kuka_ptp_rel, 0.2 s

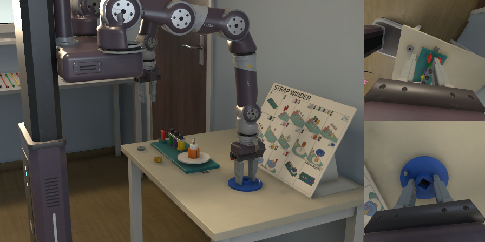R joints 10 98 -12 88 -1 7 -105, 435 -257 10, -1 0 -100, -100 -9 1, 41. L joints 15 52 17 126 0 -15 -95, 300 255 173, 0 0 -100, 98 19 0, 37. Torso joints 853. Base. Camera -356 -1497 629, 40 87 -28, 91 -42 0

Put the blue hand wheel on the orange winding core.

R: PTP_REL {A1 -0.05, A2 -0.85, A3 0.12, A4 0.88, A5 -0.16, A6 -0.14, A7 0.26}
R: GRIP(31.1)
L: PTP_REL {A1 0.05, A2 -0.01, A3 0.02, A4 0.03, A5 -0.04, A6 -0.06, A7 -0.01}
